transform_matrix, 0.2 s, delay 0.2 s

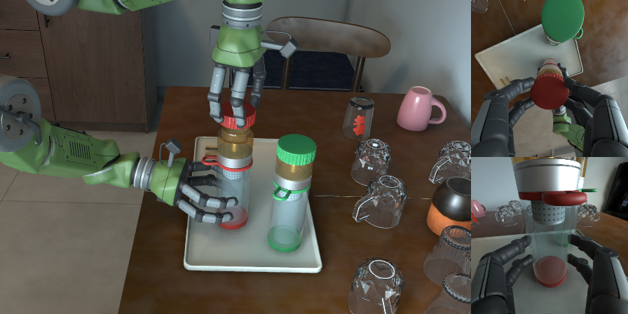R 471 48 62, 96 -23 -18, -23 -97 0, 54, tips 18 -35 146, 18 36 147, -18 36 146, -18 -35 146. L 474 47 246, 0 1 -100, -46 -89 -1, 44, tips 19 30 146, 18 -30 146, -18 -31 146, -18 30 146. Base. Camera 375 -696 656, 11 82 -56, 99 -10 4
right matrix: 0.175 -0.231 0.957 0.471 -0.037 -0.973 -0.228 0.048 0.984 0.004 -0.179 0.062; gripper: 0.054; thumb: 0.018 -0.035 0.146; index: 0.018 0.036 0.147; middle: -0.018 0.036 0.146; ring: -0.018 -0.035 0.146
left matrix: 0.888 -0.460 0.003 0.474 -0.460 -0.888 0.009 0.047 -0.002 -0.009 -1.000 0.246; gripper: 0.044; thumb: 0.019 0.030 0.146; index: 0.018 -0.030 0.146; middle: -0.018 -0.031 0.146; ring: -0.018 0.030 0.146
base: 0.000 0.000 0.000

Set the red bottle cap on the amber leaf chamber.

right matrix: 0.175 -0.231 0.957 0.471 -0.036 -0.973 -0.228 0.048 0.984 0.006 -0.178 0.062; gripper: 0.039; thumb: 0.018 -0.011 0.140; index: 0.018 0.002 0.136; middle: -0.018 0.002 0.136; ring: -0.018 -0.001 0.134
left matrix: 0.888 -0.460 0.003 0.474 -0.460 -0.888 0.009 0.048 -0.001 -0.009 -1.000 0.238; gripper: 0.029; thumb: 0.019 0.008 0.139; index: 0.020 0.002 0.134; middle: -0.016 0.001 0.135; ring: -0.016 -0.002 0.134
